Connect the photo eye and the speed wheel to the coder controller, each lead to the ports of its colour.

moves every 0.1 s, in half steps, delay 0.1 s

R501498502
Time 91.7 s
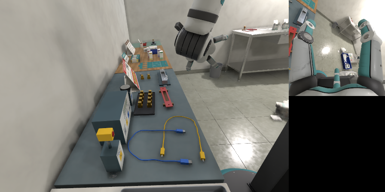C531 R556538394541529586588513454158t500410647i585472647m553573647r447573647l415472647e570426335

R490508510498500504500t500504500i496501500m498497500r502497500l504501500
R474520525493502511500t500507500i493502500m496494500r504494500l507502500
R458530538485504520500t500510500i491503500m494492500r506492500l509503500
R449538545476504531500t500505501i494502502m496495502r504495502l506502502
R447540546471504541500t500518503i473509503m484477503r516478503l527509503
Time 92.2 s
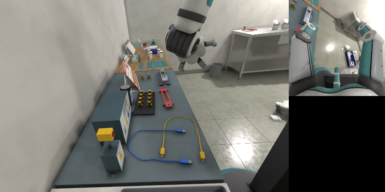C531 R547545401538544581584520450145t500420647i576475647m547565647r453565647l424475647e569427341

R450538547469504547500t500498499i499500499m500499499r500499499l501500499
R451536544470504549500t500497498i504499497m502503497r498503497l496499497
R454534541470504549500t500500499i499501499m499499499r501499499l501501499
R457534539470502552500t500520501i473509499m483477499r517477499l527509499
R461534538470502552500t500499499i504499499m502503499r498503499l496499499
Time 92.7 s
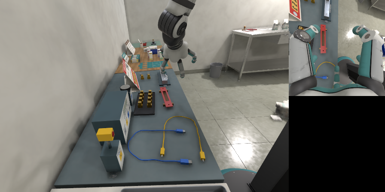C531 R532557412513577563568539438117t500429648i561480648m538552648r462552648l439480648e576424351

R463534537471504551500
R460536536471506551500
R460538536468506550500
R462540535467504549500
R462540535467504546500
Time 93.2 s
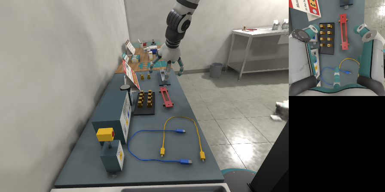C531 R520568422477589539544545422139t500422646i574476647m545562647r455562646l426476647e580427365

R463540534468504543500
R460542536465504540500
R454548539462504540500
R450558539461504538500
R443568544465502533500
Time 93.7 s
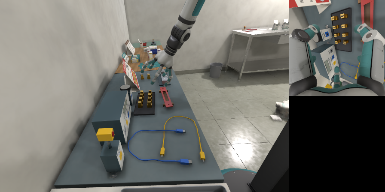C531 R506581431445583511526529408139t500422646i574476646m545562646r455563646l426476646e579444384

R444572542473500524500
R452568530485500514500
R462558520
R471544512
R482530506
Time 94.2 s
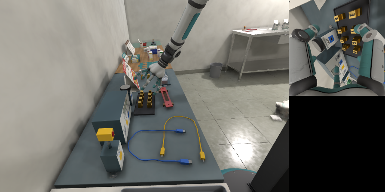C531 R493597439436577500523519405139t500422646i574476646m545562646r455563646l426476646e575468393

R494514502
R500502500
hold
hold
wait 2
R505496496
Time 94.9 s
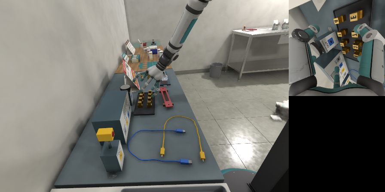C531 R492599440436577501523520405139t500422646i574476646m545562646r455563646l426476646e574470393

hold
hold
hold
R500510500500502500500
R498526501500506500500
R498538501498508501500
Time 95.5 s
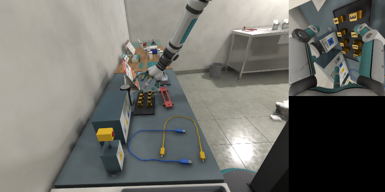C531 R492601440436577501522520404139t500422646i574476646m545562646r455563646l426476646e573472393

R498540501500506500500
R500540500500504500500
R502534499
R503522500
R504512499
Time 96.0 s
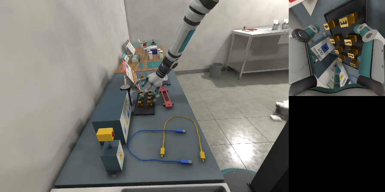C531 R492612440436577503518519403139t500422646i574476646m545562646r455563646l426476646e572481394

R506504498
R509502498
R512500503m501501500
R517500505i503500500
R523500507500498500500m503501500
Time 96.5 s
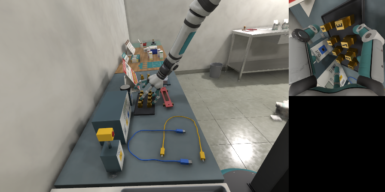C531 R493613441436577504518519404138t500422646i571476647m543562647r455563646l426476646e573481395

R527500509500496500500i506500499m505502499
R529502511500496500500m506502499
R527502509i508500498m507502499
R523502507502498499500i509499498m507501499
R518502504i510499498m508501499
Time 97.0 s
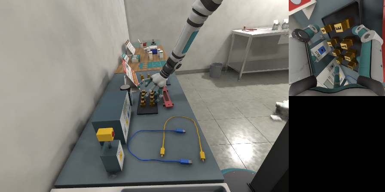C531 R498613444435576502520519404139t500421646i570477647m543563647r455563646l426476646e576481397

R514502502500498500500i510499498
Ri510499498m508501499
Ri510499497
Ri511499497m508501498
R506502498t500503500i505500498m504500499r501498500l502500500
R505488496t500507500i498501499m499496499r503495500l505502500
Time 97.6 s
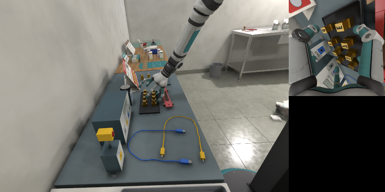C531 R499612444436576501521519404140t500422646i572476647m545563647r455563646l426476646e576481397

R505470493t500510501i494503500m496494500r505493500l508503500
R505446493501500502500t500511500i490504500m494492500r506492500l510503500
R509432488t500508500i489504500m493491500r507491500l511503500
R516424472502502499500t500505500i489503500m493491500r507491500l511503500
R521422453502506496500t500504500i489503500m493491500r507491500l511504500
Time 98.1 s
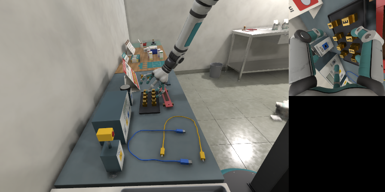C531 R501601442435576502520520404113t500435646i562480646m539552646r462552646l439480646e578466395

R527434431503510490500t500505500i489503500m493491500r507491500l511504500
R532450414500512484500t500507500i489504500m493491500r507490500l511504500
R531466407501516479500t500508500i489504500m493491500r507490500l511503500
R530478405505520473500t500508500i489504500m493490500r507490500l511503500
R528488409504520469500t500509500i489503500m493490500r506492500l510503500
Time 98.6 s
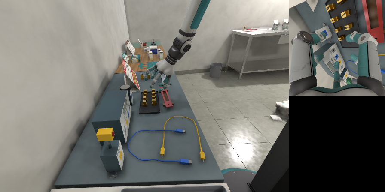C531 R509587422447584512511520403084t500445646i545485647m528539646r473538646l455485647e576443379

R526492416502518470500t500510500i495501500m497496500r503496500l505502500
R519494434501516476500t500511500i496501500m497497500r502497500l504502500
R515498448501514479500t500504500i499501500m499499500r500499500l501500500
R514500453501512482500t500502500i493502499m496494499r504495499l506502499
R515498448498512478500t500501500i499500500m500499500r500499500l501500500
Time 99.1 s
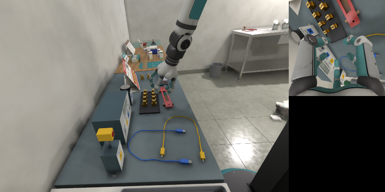C531 R514586404471593520500521402064t500457646i537488646m523532646r477531646l463488646e572436366

R516498436496516472500t500505500
R518500425495520468500t500504499i497501499m498497499r502498499l503501499
R516502429495520468500t500501500i501500500m500501500r500501500l499500500
R515502435494518469500t500501500i500501500m499500500r501500500l501500500
R513502436492518471500i502500501m501502501r499502501l498499501
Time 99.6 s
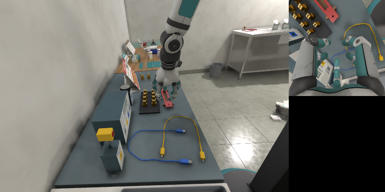C531 R519586387499598520489520403058t500461646i535489646m521529646r479529646l466489646e566436354

R513502436492518471500
R512504435489518470500
R512506435489520470500
R509506434489520470500
R508510430489518470500
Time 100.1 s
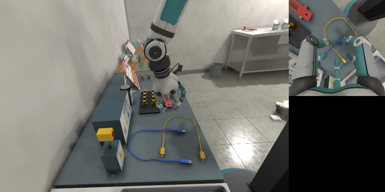C531 R523587369529595509477516404060t500462646i536489647m522531647r478530647l464488647e558443348

R506512427491518472500
R505516419492518471500
R503522414492518471500
R501532410493514472500
R498542410496510478500
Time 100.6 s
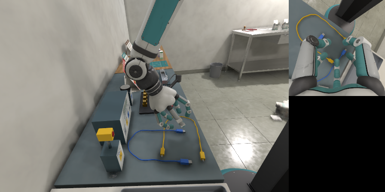C531 R524592346555583495466517408060t500462646i536489647m522531647r478531647l464488647e549459339

R498550423497506487500
R498554443498504494500
R498552466
R499546483
R501530494
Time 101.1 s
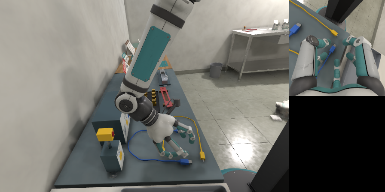C531 R524605330563578492464519409060t500462646i536489647m522531647r478531647l464488647e544475332

hold
R501500502500500500500
hold
Rt500499500i499500500m500499500r500499500l501500500
R503508500t500503500i496501500m498497500r502497500l504502500
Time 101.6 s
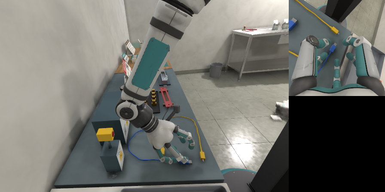C531 R524608329563578492464519409060t500462646i536489647m522531647r478531647l464488647e544476332

R507524499t500507500i493502500m496494500r504494500l507503500
R512538499500502500500t500510500i495502500m494492500l505502500
R512544499t500504500i495502500m497496500r503496500l505502500
R508540501t500504500i495502500m497496500r503496500l505502500
R506530501t500501500i497501499m498497499r502497499l503501499
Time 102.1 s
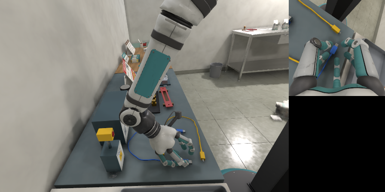C531 R525617329563577491463520409044t500470646i529491647m517524647r482525647l471491647e543484332

R504518499t500503499i495501498m497495498r503496498l505501498
R503506500t500502500i498500500m499499500r501499500l502500500
Ri497501499m499498499r501498499l503501499
Rt500502499i497501499m498498499r502497499l503501499
Rt500499500i501500500m500501500r500501500l499500500
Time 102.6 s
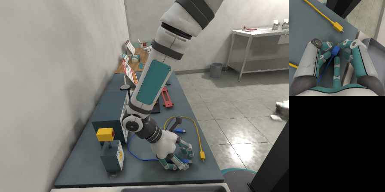C531 R526621329562578491463519409034t500474646i523492645m514519645r486520645l477492645e543486332

Rt500502499i498501499m498498499r501498499l502501499
R501498502
R501498504
Rt500501500r501499500
Rt500498501i502499501m502502501r499502501l498499501
Rt500500501i499500500m500499500r501500500l501500500
Rt500501500m500499500
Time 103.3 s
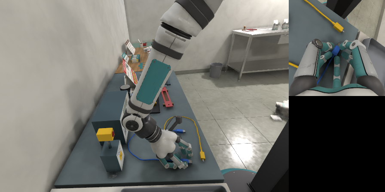C531 R526621329562578491463519409033t500474646i523493645m513519645r486520645l478493645e543486332

R500500500t500500501i501499502m501501502r499501502l498499502
R496504501t500503501i499500502m499499502r501498502l501500502
R494506502t500506500i495502501m497496501r503495501l505502501
R494506502t500509500i491503500m494493500r505493500l509503500
Rt500510500i490503500m497496500r503494500l509504500
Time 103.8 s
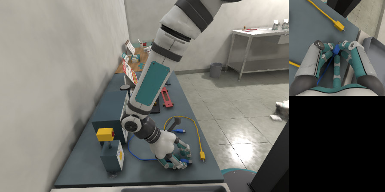C531 R524622329563578491463519409022t500481646i519494647m511515647r490515646l483493646e543489332

Rt500505500i495502500m497496500l504502500
R503500500t500503500r499499500l500501500
Rt500503498i495502497m496494497r503495497l505503497
hold
R501496502r502495498
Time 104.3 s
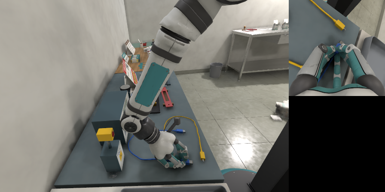C531 R524622329563578491463519409012t500487646i511497645m508511646r493513646l487494646e543489332

R501490502
R501474502
R502454503
R502434506500504500500
R500418510500508500500
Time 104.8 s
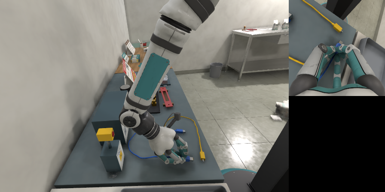C531 R524613330562578491462519410010t500488645i511497645m508510646r493512646l487494646e543480333

R498408517500518500500
R499404524500528500500
R498412530499536498500
R498424532499538498500
R496436537499538498500
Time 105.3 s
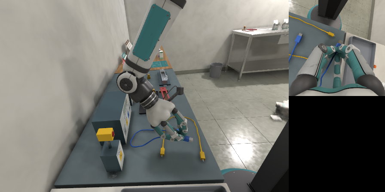C531 R523590336557578474439519423010t500488645i511497645m508510646r493512646l487494646e549460342

R496444537499538498500
R495450539500538500500
R495456542500538500500
R496462544500540500500
R495466545500540500500
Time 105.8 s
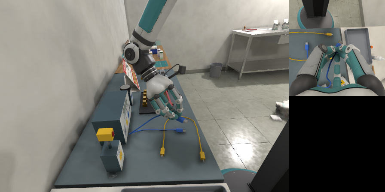C531 R521577346544578455415519450010t500488645i511497645m508510646r493512646l487494646e556450353

R493468546498538501500
R495474545498538501500
R493476546498538501500
R493480546498538501500
R494482548498538501500
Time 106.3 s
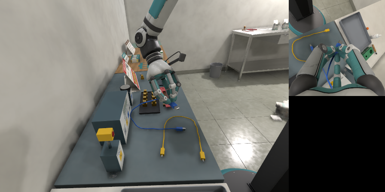C531 R518570358524577442403518484010t500488645i511497645m508510646r493512646l487494646e563445364

R494484548498538501500
R493486546500538500500
R493490546500538500500
R493492546498538501500
R493492546498538501500
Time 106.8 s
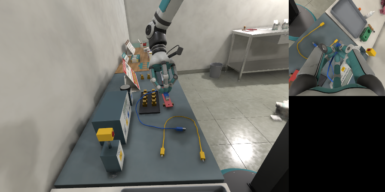C531 R515567371501577436404518519010t500488645i511497645m508510646r493512646l487494646e570443372

R493492546498538501500
R493494546498538501500
R493498546498538501500
R492498545498538501500
R490498546498540501500
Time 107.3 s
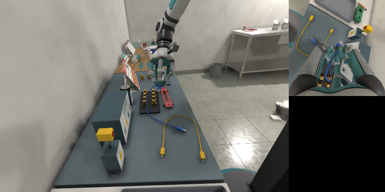C531 R511566385478576438416518552010t500488645i511497645m508510646r493512646l487494646e576442378

R490500546498540501500
R493502546498538501500
R491504547498538501500
R491504547497538500500
R491504547497538500500
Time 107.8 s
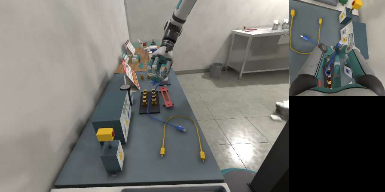C531 R508567398457574449441519578010t500488645i511497645m508510646r493512646l487494646e580442383

R490506549498540501500
R488510550498540501500
R488512553498538501500
R486512554498538501500
R485518555500538500500
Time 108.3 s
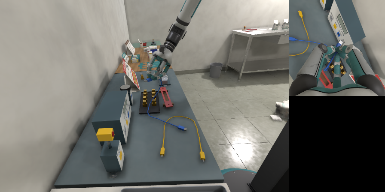C531 R503571413441573466473521594010t500488645i511497645m508510646r493512646l487494646e582445387

R483524556500540500500
R480530559500540500500
R477540559499538498500
R472554558500536500500
R466570554500534500500
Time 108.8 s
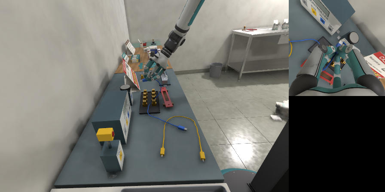C531 R496581431433573488508523597010t500488645i511497645m508510646r493512646l487494646e579455391

R465582543500526500500
R465588530503518500500
R468584517503510500500
R471572508504506502500
R477556503l504503498
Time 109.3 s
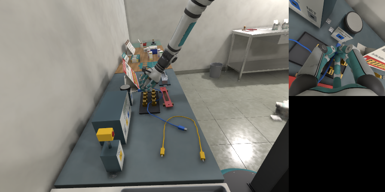C531 R487604439432573499523522595010t500488645i511497645m507510646r493512646l487494646e572477393

R483540498
R492518496
hold
hold
R503498498
R502498499
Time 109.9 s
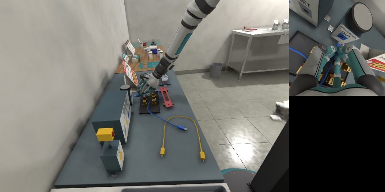C531 R485610439432573500523522595010t500488645i511497645m507510646r493512646l488494646e571484393

hold
R500500497499500506500
R495502497499500511500
R492504496498500514500
R492502499500500513500
R492500499500502510500
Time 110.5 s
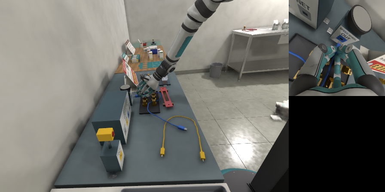C531 R482611439426567499521524595010t500488645i511497645m507510646r493512646l488494646e571488394

R492498499
R490498497500500503500
R488498497
R490498497500500503500
hold
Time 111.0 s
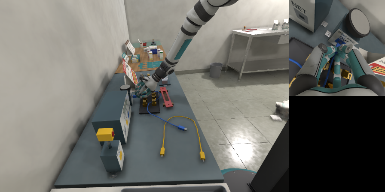C531 R480611439424565499521525594010t500488645i511497645m507510646r493512646l487494646e571490393

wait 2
Rt500501500m499498499
R499496498t500500501i501500500m500499500r500498499l501502499
R492494499t500498501i503499501m501501501r499499500l499502500
R482488499m501502501r498499501
R480486498i502499501
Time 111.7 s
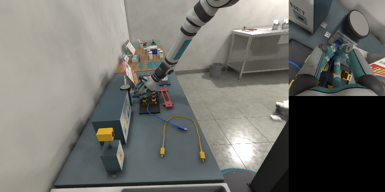C531 R478611439424565500521526594014t500486646i513496646m508511646r490514647l484495647e570491393

hold
Rr503496498
Rl505501498
Rr504495497l506501498
Rr505494497l507501497
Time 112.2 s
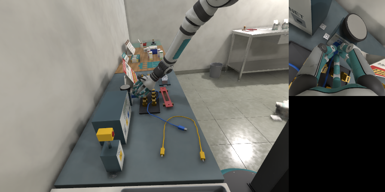C531 R477610439424565500521525594015t500486646i514495646m508512647r489515648l483495648e570490392

hold
Rr505493496l507502497
R489494499r506493496l508502497
R480492498
R472490497r506492495l509502496
